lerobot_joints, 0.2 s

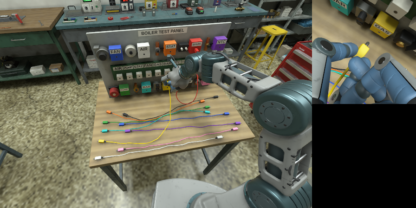R joints 63 -99 23 86 0 37 120, 592 183 191, 45 33 -83, 18 -94 -28, 0, tips 0 -26 158, -23 0 98, 0 -16 133, 1 0 149. Torso joints 588. Base. Head 9 50. Camera 17 175 697, 64 10 -76, 15 -99 0
{"j1.pos": 63.1, "j2.pos": -99.0, "j3.pos": 22.9, "j4.pos": 86.1, "j5.pos": -0.1, "j6.pos": 37.0, "j7.pos": 119.6, "grip.pos": 0, "thumb_x.pos": 0.0, "thumb_y.pos": -25.7, "thumb_z.pos": 158.3, "index_x.pos": -23.3, "index_y.pos": 0.0, "index_z.pos": 98.4, "middle_x.pos": 0.0, "middle_y.pos": -15.6, "middle_z.pos": 133.0, "ring_x.pos": 1.0, "ring_y.pos": 0.0, "ring_z.pos": 149.2, "t1.pos": 588.2, "forward.pos": 0.0, "left.pos": 0.0, "turn_left.pos": 0.0, "pan.pos": 8.9, "tilt.pos": 49.5}

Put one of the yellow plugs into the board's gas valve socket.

{"j1.pos": 59.0, "j2.pos": -94.7, "j3.pos": 28.2, "j4.pos": 81.4, "j5.pos": -2.6, "j6.pos": 32.0, "j7.pos": 114.2, "grip.pos": 0, "thumb_x.pos": 0.0, "thumb_y.pos": 2.0, "thumb_z.pos": 143.8, "index_x.pos": -23.4, "index_y.pos": 0.0, "index_z.pos": 98.3, "middle_x.pos": 0.0, "middle_y.pos": -10.5, "middle_z.pos": 139.7, "ring_x.pos": 8.9, "ring_y.pos": 0.0, "ring_z.pos": 143.6, "t1.pos": 588.2, "forward.pos": -0.1, "left.pos": 0.0, "turn_left.pos": 0.0, "pan.pos": 8.8, "tilt.pos": 49.5}
